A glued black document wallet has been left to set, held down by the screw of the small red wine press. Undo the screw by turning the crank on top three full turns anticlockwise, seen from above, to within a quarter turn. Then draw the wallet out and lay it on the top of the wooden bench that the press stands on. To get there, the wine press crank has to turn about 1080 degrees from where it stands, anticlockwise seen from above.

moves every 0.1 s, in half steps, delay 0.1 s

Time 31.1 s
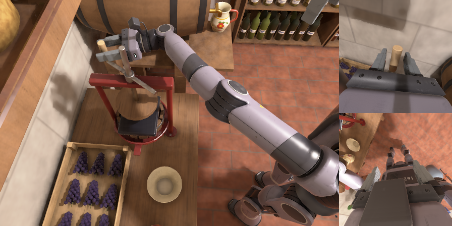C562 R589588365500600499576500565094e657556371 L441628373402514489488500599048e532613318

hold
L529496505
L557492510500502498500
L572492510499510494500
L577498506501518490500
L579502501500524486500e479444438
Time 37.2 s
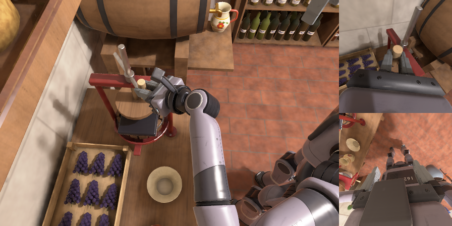C562 R589588365500600499576500565094e657556371 L483628344427547549556500583021e521604245

L534502593500478498500e488434630
L519502595500478498500
L501504597500478500500
L484504596500478500500
L465504586500478498500
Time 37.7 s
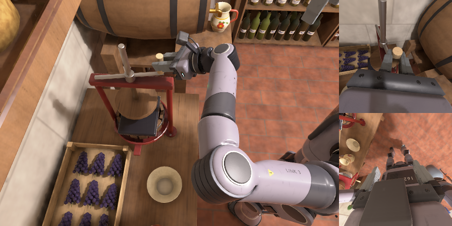C562 R589588365500600499576500565094e657556371 L485628368417547531535500594021e522593281

L452504578500480500500e524506604
L439504565500482502500e526512590
L437504551502482504500
L449504534502488504500
L464504524503494506500
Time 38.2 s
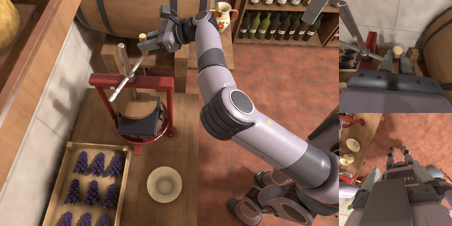C562 R589588365500600500576500565094e657556371 L471628382412545514516500599021e528596304

L482504516
L494504515502502502526
L500504514500504502500
hold
hold
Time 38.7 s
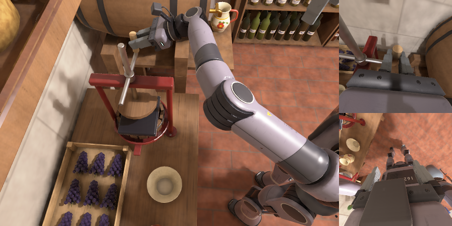C562 R589588365500600500576500565094e657556371 L466628383410543510512501599022e529598307

hold
hold
hold
hold
hold
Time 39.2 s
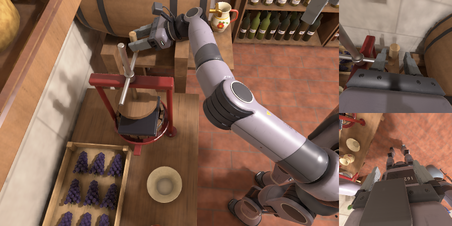C562 R589588365500600499576500565094e657556371 L467629384410543513514500599048e529598307

L524488495
L545478489502502498500
L550472476507512491500
L542476463512524485500
L523486449518534480500
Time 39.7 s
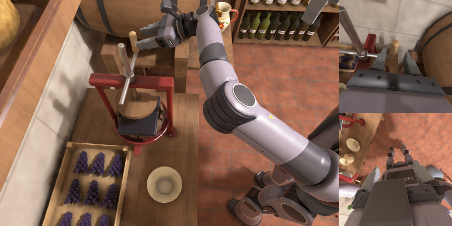C562 R589588366500600499576500565094e657556371 L476624381413546520521496598048e525593295

L508496443521540475500
L503506439523540473500
L501514437525540475503
L499524436527540475500e495554368
L499532434527540473504
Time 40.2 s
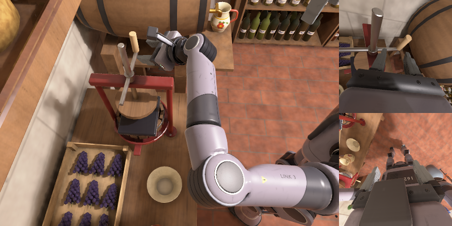C562 R589588365500600499576500565094e657556371 L479625365440554559550468581048e518602258

L501542434529536471500
L501550434531530468500
L501554439529524471500
L500554448527518473500
L503556453525512475500
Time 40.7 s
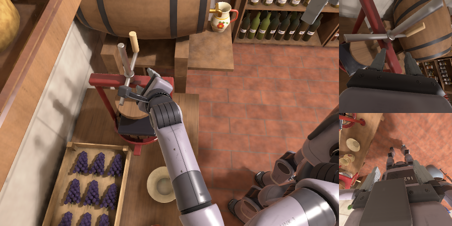C562 R589588365500600499576500565094e657556371 L480640346478544587555432548052e524618234

L504556459522506477503
L504554463520504478500
L506556465519504476500
L506558467520500478500
L507560469520494478500
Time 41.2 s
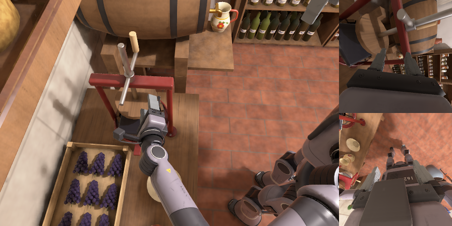C562 R589588365500600499576500565094e657556371 L481655336489528595539413531055e529624227

L509562471520492478500
L511564473520490480500
L511564473520486482500
L511566475520482482500
L511568477520478484500
